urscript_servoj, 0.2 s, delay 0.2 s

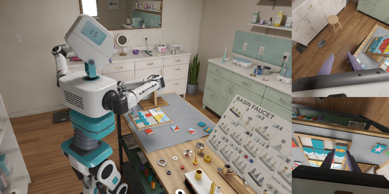R joints 97 10 -106 114 -108 91 135, 409 -48 50, 36 -22 -91, 51 86 0, 46. L joints 137 55 -102 101 95 -96 58, 503 321 370, 48 13 -87, 26 -97 0, 55. Torso joints 374. Base. Camera -624 -900 850, 72 52 -45, 59 -81 1
servoj([1.6906, 0.1802, -1.8568, 1.9855, -1.8820, 1.5906, 2.3646]) # right
rq_move(163) # right
servoj([2.3966, 0.9634, -1.7856, 1.7636, 1.6643, -1.6760, 1.0036]) # left
rq_move(145) # left
set_torso([0.374])
set_base([0.000, 0.000, 0.0000])

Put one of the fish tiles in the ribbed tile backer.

servoj([1.6864, 0.1690, -1.8580, 1.9781, -1.8840, 1.5938, 2.3735]) # right
rq_move(183) # right
servoj([2.3963, 0.9647, -1.7854, 1.7643, 1.6644, -1.6752, 1.0030]) # left
set_base([0.000, 0.000, 0.0001])
